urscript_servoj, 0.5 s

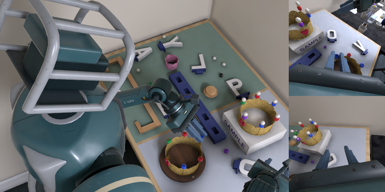R joints 20 41 -24 107 -138 52 7, 558 -219 140, 73 35 -59, 43 -90 -1, 47. L joints 8 9 -29 120 -148 75 -20, 415 -17 123, 41 -65 -64, -85 -52 -1, 15. Torso joints 441. Base. Camera -2 -488 1145, 25 55 -80, 90 -43 -1
servoj([0.3453, 0.7218, -0.4238, 1.8739, -2.4118, 0.9036, 0.1200]) # right
rq_move(147) # right
servoj([0.1463, 0.1622, -0.5073, 2.0903, -2.5872, 1.3016, -0.3515]) # left
rq_move(221) # left
set_torso([0.441])
set_base([0.000, 0.000, 0.0000])

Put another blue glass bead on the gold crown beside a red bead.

servoj([0.1326, 0.1682, -0.5103, 2.0766, -2.5879, 1.2750, -0.3630]) # left
rq_move(255) # left
